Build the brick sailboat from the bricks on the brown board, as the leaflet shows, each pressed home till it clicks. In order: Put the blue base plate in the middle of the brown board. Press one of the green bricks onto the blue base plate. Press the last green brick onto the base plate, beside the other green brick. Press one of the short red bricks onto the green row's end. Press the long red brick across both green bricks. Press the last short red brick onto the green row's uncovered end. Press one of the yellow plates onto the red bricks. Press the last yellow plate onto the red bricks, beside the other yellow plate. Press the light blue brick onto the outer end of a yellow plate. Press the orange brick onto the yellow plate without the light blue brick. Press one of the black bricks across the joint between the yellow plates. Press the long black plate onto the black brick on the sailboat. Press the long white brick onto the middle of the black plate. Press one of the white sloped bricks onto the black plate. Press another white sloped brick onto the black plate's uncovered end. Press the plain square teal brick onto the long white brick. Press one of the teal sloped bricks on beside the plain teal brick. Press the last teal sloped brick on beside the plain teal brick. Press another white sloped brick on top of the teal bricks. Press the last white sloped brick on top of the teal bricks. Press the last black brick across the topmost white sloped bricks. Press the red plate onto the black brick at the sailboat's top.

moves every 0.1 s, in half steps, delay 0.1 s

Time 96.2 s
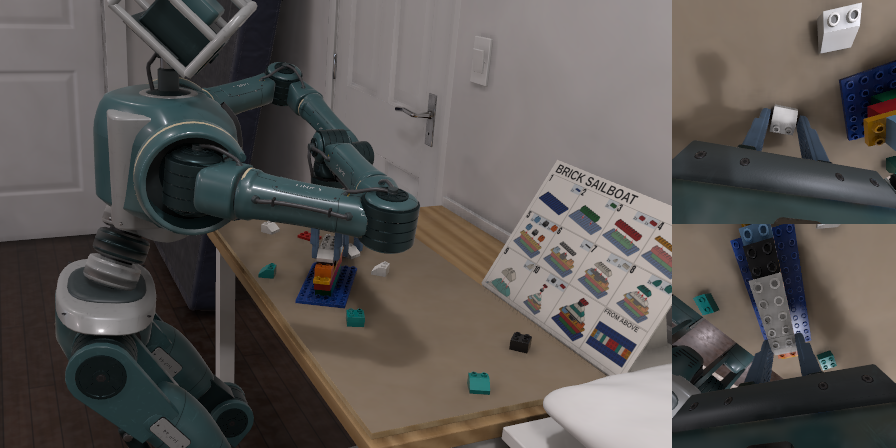C519 R501642601501600501599500487031e523596529 L515660657500600500434500425038e472578711

hold
R500502500498500500515 L500500500500500500482
hold
R500500500
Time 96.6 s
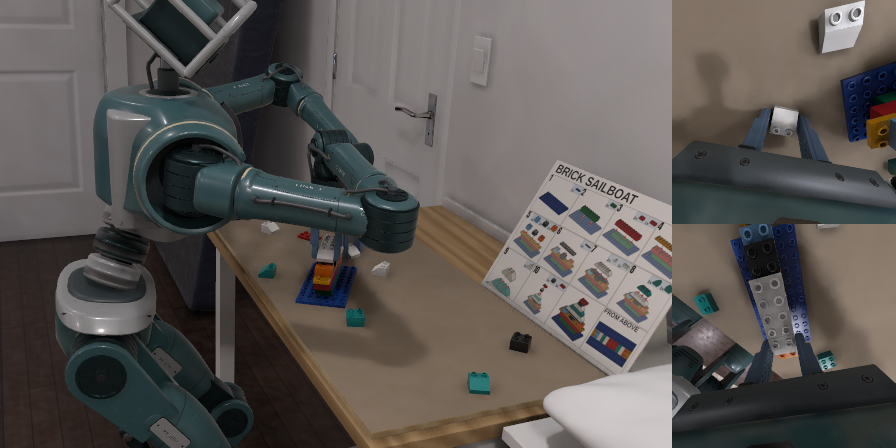C519 R501642601501600500599499487036e523596529 L515661657500600500434500425034e472578711

hold
R500494500 L500494500500500500490
R500472500e502478500 L500466500500500500490
R501450496 L500440500500498500500
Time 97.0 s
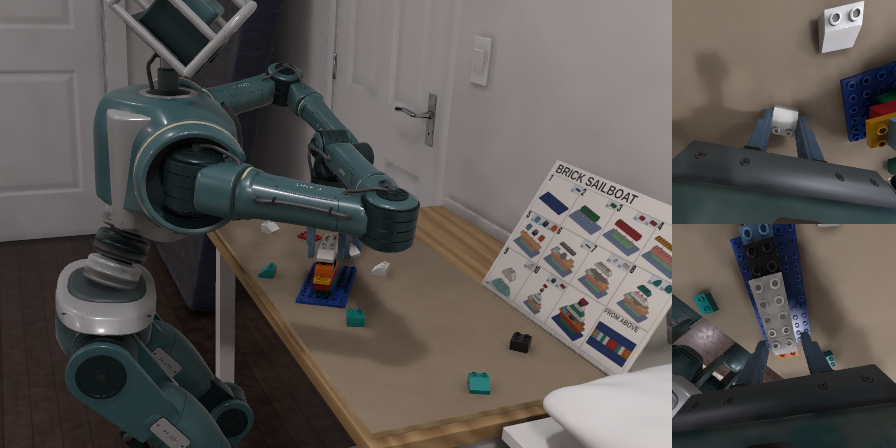C519 R501642601500600500599500487046e523596530 L515660657500600500434500425031e472577711

R511454476500496500500 L497448494500490500500
R522474455500492500500 L497468490500478500500
R532500437500488500500 L496478484500470500500
R533522431500486502500 L493478481500466500500
